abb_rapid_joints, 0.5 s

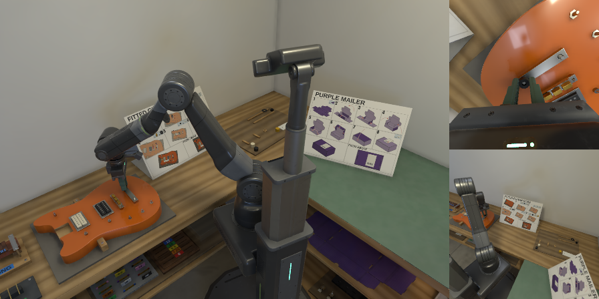R joints -63 39 81 0 59 168, 357 431 945, 0 -1 -100, -96 27 0, 20. Torso joints 453. Base. Camera -783 451 1869, 75 -31 -59, -40 -91 -4
MoveAbsJ [-62.6,39.5,81.4,-0.1,59.3,168.2], vmax, fine, tool0;
g_MoveTo 19.7;
Set_torso [452.8];
Set_base [0.0,0.0,0.0];

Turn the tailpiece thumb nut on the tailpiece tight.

MoveAbsJ [-62.6,39.6,81.3,-0.1,59.4,167.8], vmax, fine, tool0;
g_MoveTo 34.7;
Set_base [-0.1,0.0,0.0];
